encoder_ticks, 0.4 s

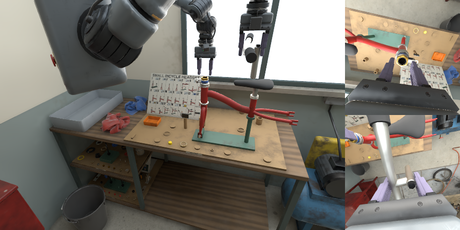R joints 138 30 -131 96 -73 38 -74, 514 -240 539, 0 0 -100, 64 -77 0, 61. L joints 119 2 -123 87 -60 31 -145, 507 1 409, 0 0 -100, -64 76 0, 44. Torso joints 521. Base. Camera -79 -694 698, 42 75 -50, 85 -52 -6
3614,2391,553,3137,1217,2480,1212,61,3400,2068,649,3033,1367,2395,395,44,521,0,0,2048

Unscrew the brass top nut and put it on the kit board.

3615,2390,553,3135,1216,2482,1210,51,3396,2069,647,3034,1372,2390,392,44,521,0,0,2048
